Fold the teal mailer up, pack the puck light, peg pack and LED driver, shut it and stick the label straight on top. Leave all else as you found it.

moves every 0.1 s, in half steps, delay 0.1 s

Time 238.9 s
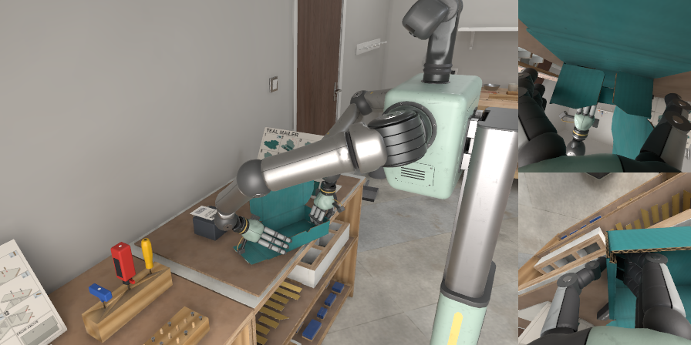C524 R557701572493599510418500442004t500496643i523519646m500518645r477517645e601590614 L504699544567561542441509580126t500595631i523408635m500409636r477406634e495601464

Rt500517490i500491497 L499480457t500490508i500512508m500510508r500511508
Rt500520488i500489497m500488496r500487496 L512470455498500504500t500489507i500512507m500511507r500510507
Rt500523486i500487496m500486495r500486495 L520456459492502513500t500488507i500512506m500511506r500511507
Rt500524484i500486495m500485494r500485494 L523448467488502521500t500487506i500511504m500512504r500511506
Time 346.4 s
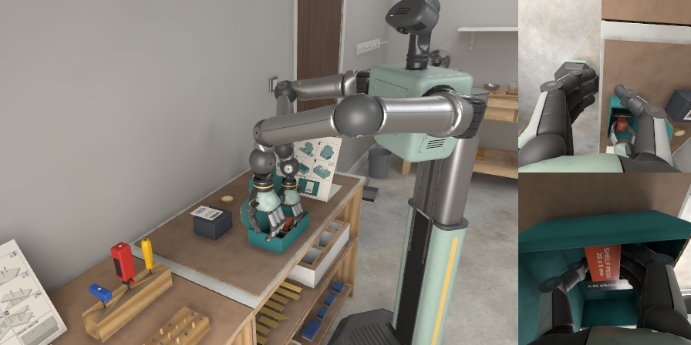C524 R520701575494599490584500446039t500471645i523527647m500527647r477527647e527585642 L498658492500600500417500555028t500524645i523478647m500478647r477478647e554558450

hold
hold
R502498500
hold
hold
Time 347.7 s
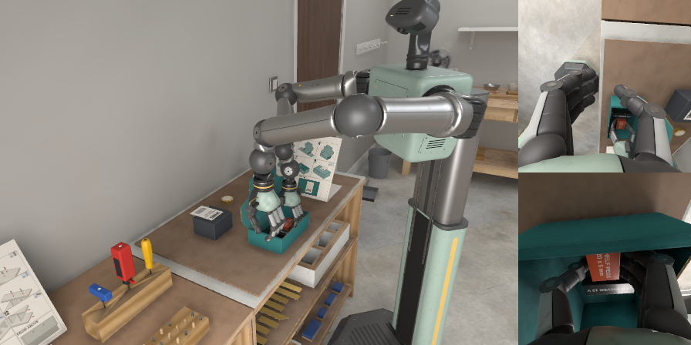C524 R520702575494599490584500446040t500469645i523527647m500527647r477527647e527586642 L498658492500600500417500555028t500524645i523478647m500478647r477478647e554558450

Rt500501500i500501500m500501500r500501500
Rt500500499i500502500m500501500r500501500
Rt500496500i500506500m500505500r500505500
Rt500493500i500507500m500508500r500508500
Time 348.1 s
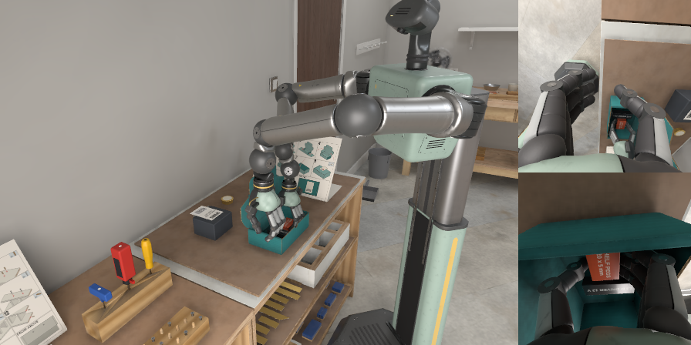C524 R520702575494599490584500446044t500468645i523530647m500529647r477529647e527586642 L498658492500600500417500555028t500524645i523478647m500478647r477478647e554558450

Rm500506500r500507500
R502500500t500497500r500504500
hold
hold
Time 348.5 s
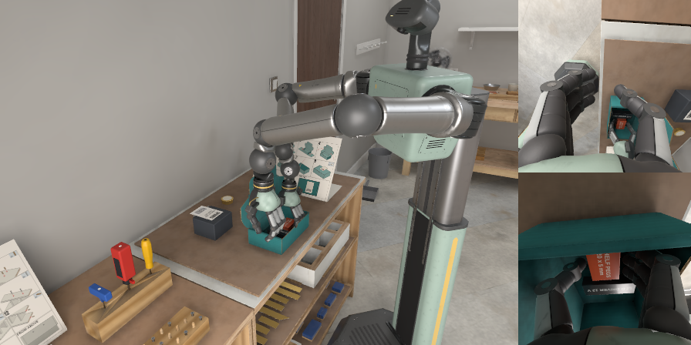C524 R520702575494599490584500446055t500462645i523536647m500535647r477536647e527586642 L498658492500600500417500555028t500524645i523478647m500478647r477478647e554558450

hold
R502496498
R502490498
R502482498
R502464500
R502440498
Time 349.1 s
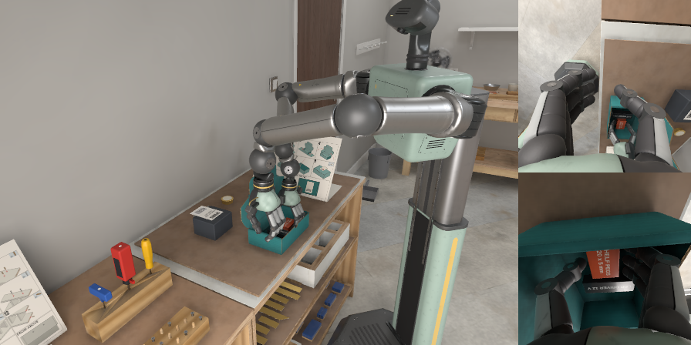C524 R520701575494599490584500446055t500462645i523536647m500535647r477536647e527585642 L498658492500600500417500555028t500524645i523478647m500478647r477478647e554558450

R505418497
R505404495
R503394488e497438503
R502388480e495430493 Le497504505
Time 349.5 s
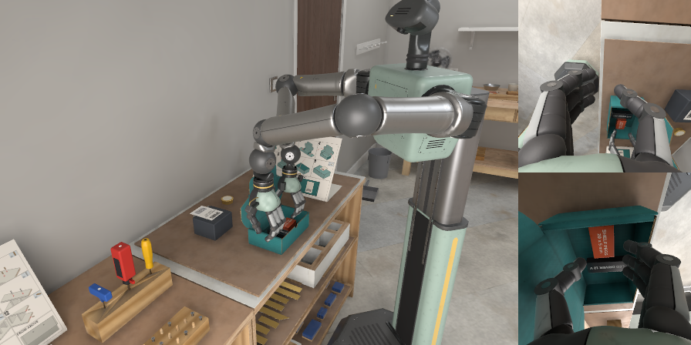C524 R521684575493599489584500446055t500462645i523536647m500535647r477536647e528576646 L498658492500600500417500555028t500524645i523478647m500478647r477478647e554558450

R499382477e498430489
R495378476e502430492
R490376479502506498500e504432493
R481374485502512498500e510420490
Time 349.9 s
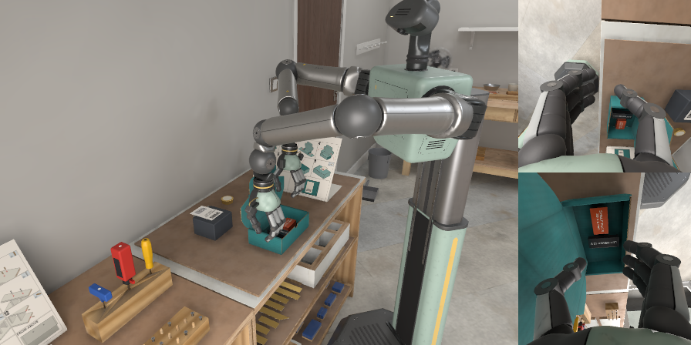C524 R520655570493599489583500445055t500462645i523536647m500536647r477536647e529557645 L498658492500600500417500555028t500524645i523478647m500478647r477478647e554558450

R472384498500514500500e521416497
R460400514500514500500e529424507
R446432539500516498500e531448519
R430466566500516498500e528484533
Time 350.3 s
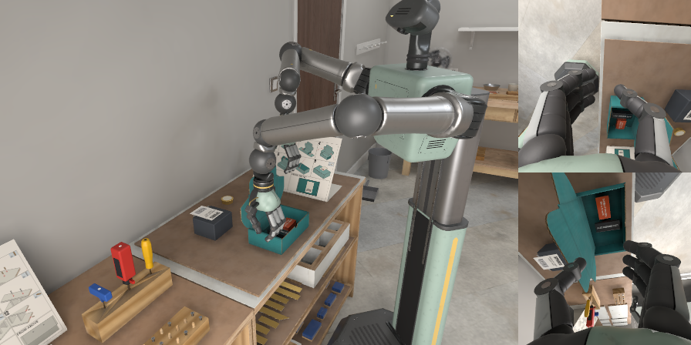C524 R514634570492599490578500438055t500462645i523536647m500536647r477536647e533543647 L498658492500600500417500555028t500524645i523478647m500478647r477478647e554558450

R420488585500516500500e524508540
R414498593502516500500e519516535
R416504590502514502500e513516525
R422512591502514502500e510516521
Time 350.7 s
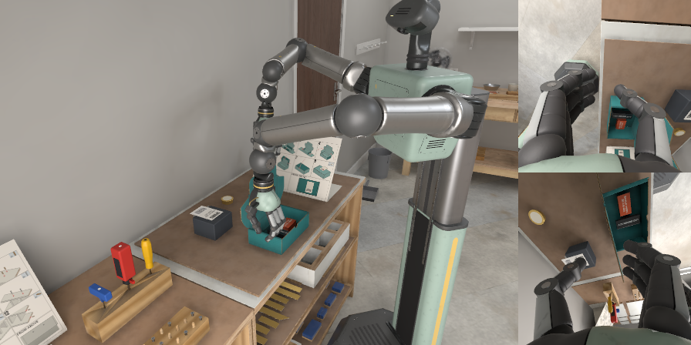C524 R497630587492599491570499428055t500462645i523536647m500536647r477536647e539543655 L498658492500600500417500555028t500524645i523478647m500478647r477478647e554558450

R430526593502516502500
R438540595502516500500
R443552598502516500500
R446556595502514502500
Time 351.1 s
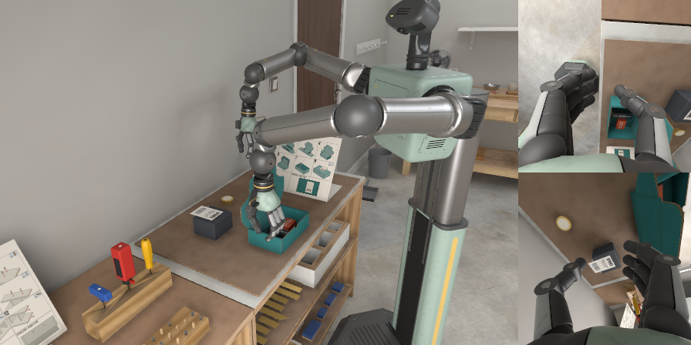C524 R480635608492599492561499421055t500462645i523536647m500536647r477536647e542548660 L498658492500600500417500555028t500524645i523478647m500478647r477478647e554558450

R447560591502514502500
R450568585502516502500
R454580568502516502500e476554487
R459596544500514502500
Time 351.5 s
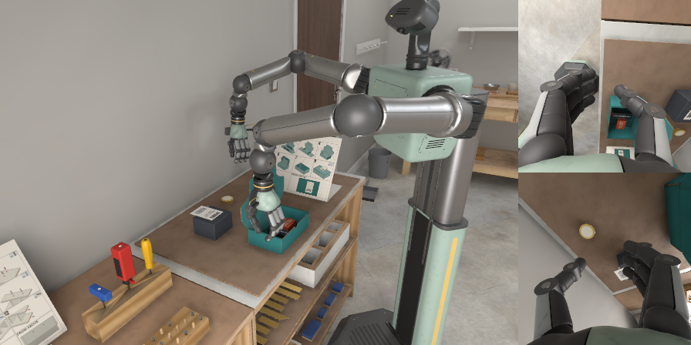C524 R468649629491599493552499414055t500462645i523536647m500536647r477536647e540555661 L498658492500600500417500555028t500524645i523478647m500478647r477478647e554558450

R462610531500510502500
R462616522
R472588514
R491540504
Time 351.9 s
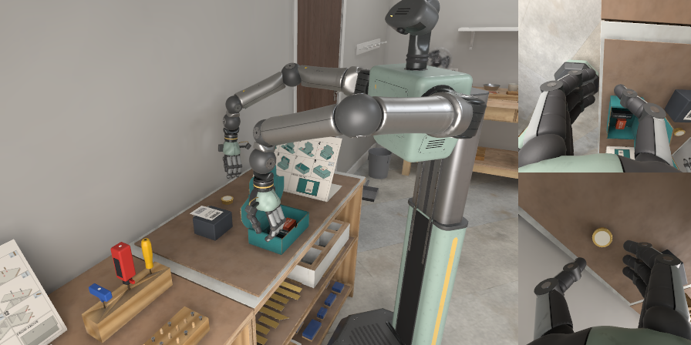C524 R459673638490599494545499411055t500462645i523536647m500536647r477536647e533569655 L498658492500600500417500555028t500524645i523478647m500478647r477478647e554558450

R501506496
hold
hold
hold
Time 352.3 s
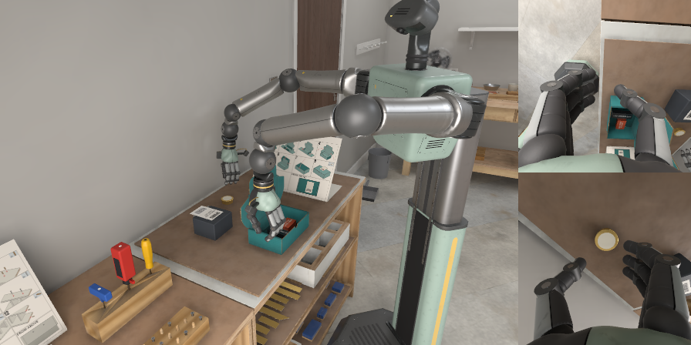C524 R457678639489599494545500411055t500462645i523536647m500536647r477536647e532572653 L498658492500600500417500555028t500524645i523478647m500478647r477478647e554558450

hold
R501498494
R503496495
hold
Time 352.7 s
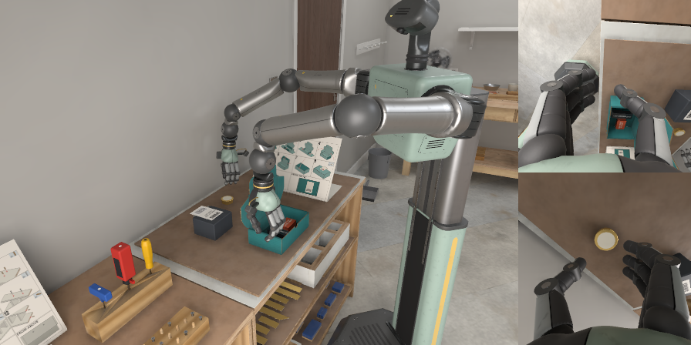C524 R457678639489599494545500411055t500462645i523536647m500536647r477536647e532573652 L498658492500600500417500555028t500524645i523478647m500478647r477478647e554558450

hold
hold
R501524494t500499500i500502500m500502500r500501500
R500552492t500495500i500505500m500506500r500505500
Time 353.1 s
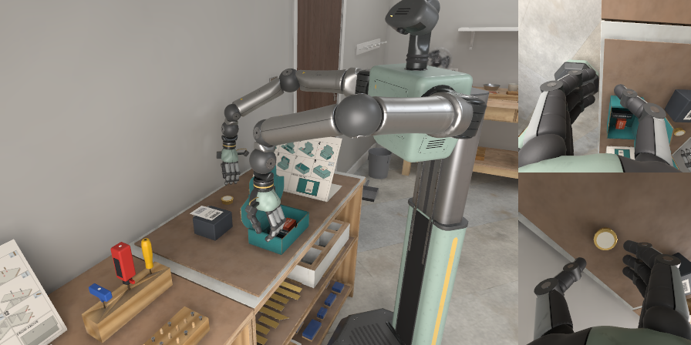C524 R457678638489599494545500411055t500462645i523536647m500536647r477536647e532572652 L498658492500600500417500555028t500524645i523478647m500478647r477478647e554558450

R498562491t500492500i500509500m500509500r500508500
R498558491t500491500i500509500m500509500r500509500
R500558492
R499552494
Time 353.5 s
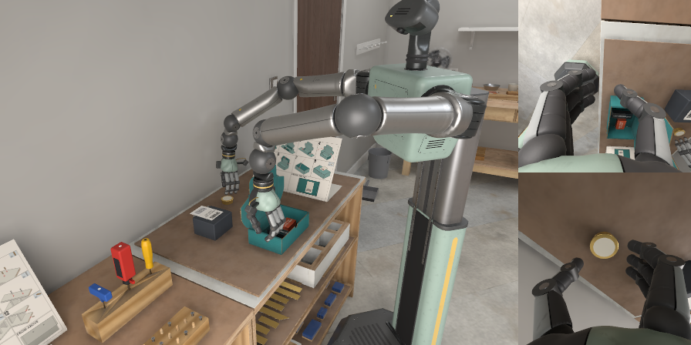C524 R456691637490599494545499411068t500457645i523543647m500543647r477543647e529581647 L498658492500600500417500555028t500524645i523478647m500478647r477478647e554558450

R501542496
R500532498
R500522498
R502512498
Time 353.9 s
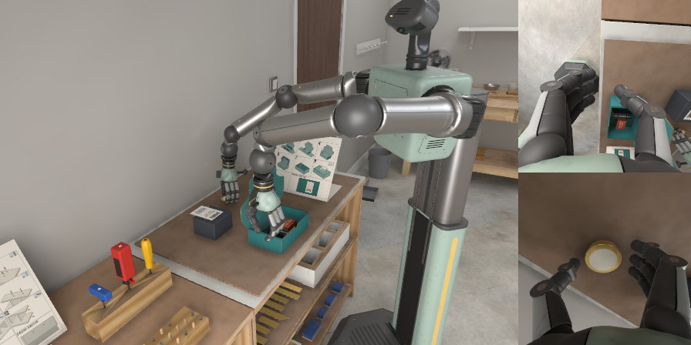C524 R455701636490599494545500411075t500453645i523546647m500546647r477546647e527588641 L498658492500600500417500555028t500524645i523478647m500478647r477478647e554558450

R502504498
hold
hold
hold
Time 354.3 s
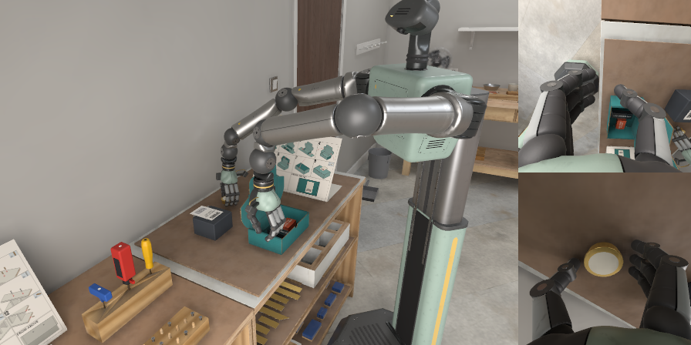C524 R454703636489599494546499411075t500453645i523546647m500546647r477546647e527590640 L498658492500600500417500555028t500524645i523478647m500478647r477478647e554558450

Rt500504500i500496500m500497500r500497500
Rt500507500i500493500m500493500r500494500
Rt500511500i500490500m500490500r500490500
R504498499t500512500i500488500m500489500r500489500
Rt500512500i500488500m500488500r500488500
Rt500512500i500488500m500488500r500488500
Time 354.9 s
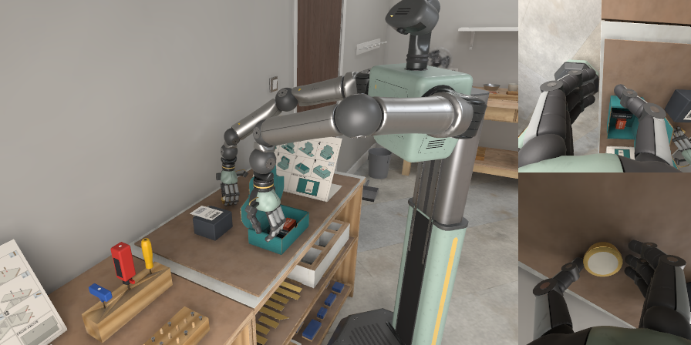C524 R455703636490599494546499411058t500461645i523541647m500537647r477537647e527590640 L498658492500600500417500555028t500524645i523478647m500478647r477478647e554558450

Rt500499500i500488500m500500499r500488500
Ri500488500m500500499r500494500
Ri500488500r500499499
Rt500507499i500500499m500497500r500498499
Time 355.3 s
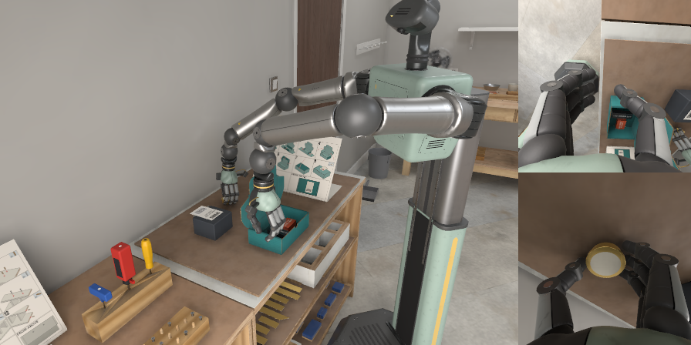C524 R455703636490599494545499411053t500464645i523532647m500535647r477526647e527590640 L498658492500600500417500555028t500524645i523478647m500478647r477478647e554558450

Rt500518496i500495498m500491499r500492498
Rt500527492i500491497m500486497r500487496
Rt500527491i500487497m500483497r500485496
Rt500524492i500485497m500480496r500486496
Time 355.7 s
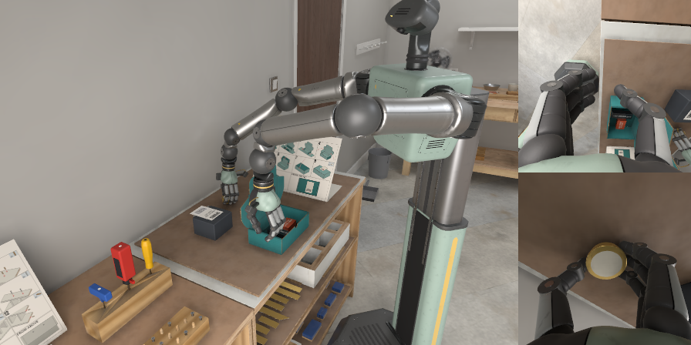C524 R455703636490599494545499411046t500470644i523529646m500535647r477522646e527590640 L498658492500600500417500555028t500524645i523478647m500478647r477478647e554558450

hold
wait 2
R502488498
R502474498
R502448498
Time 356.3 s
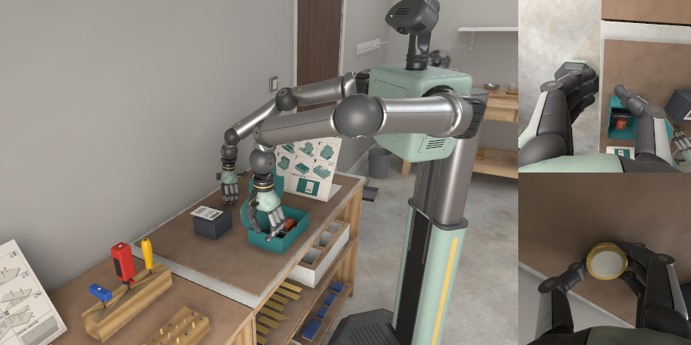C524 R455702636489599494545500411045t500471644i523527646m500534647r477521646e527590640 L498658492500600500417500555028t500524645i523478647m500478647r477478647e554558450

R503424497e500450520
R507406495e505434526
R514396491
R523390487
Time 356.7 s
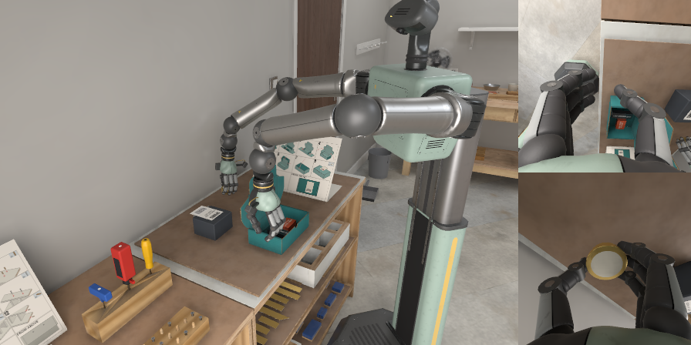C524 R455688636489599494545500411045t500471644i523527646m500534647r477521646e529578647 L498658492500600500417500555028t500524645i523478647m500478647r477478647e554558450

R529382482
R533380481500494498500
R536380475500488498500
R542394460500486498500
